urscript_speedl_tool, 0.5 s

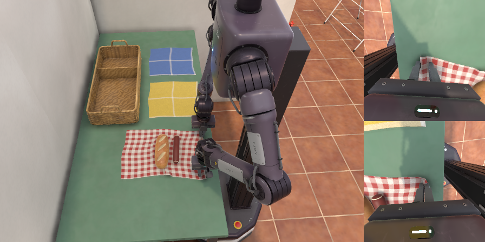R 100 1136 872, -1 100 0, 100 1 4, 2. L 96 1136 644, -1 100 0, -100 -1 -5, 22. Base. Camera 1149, 0 76 64, 100 0 0

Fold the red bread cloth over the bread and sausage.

speedl(in_tool([0.000, 0.000, 0.000, 0.00, 0.00, 0.00]), a=5) # right
rq_move(255) # right
speedl(in_tool([0.000, 0.001, 0.000, -0.01, 0.00, -0.01]), a=5) # left
rq_move(240) # left
set_base([0.000, 0.000, 0.000])
